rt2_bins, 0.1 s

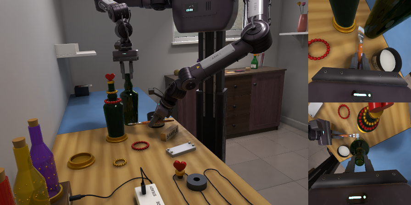R 330 -290 266, 0 0 -100, 35 -94 0, 26. L 351 -164 55, 1 -63 -78, -94 -27 20, 10. Base. Camera 1203 327 429, -84 -47 -27, -47 88 -6

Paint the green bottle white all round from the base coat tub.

0 128 128 128 128 128 128 255 127 128 133 128 128 128 255 128 128 128
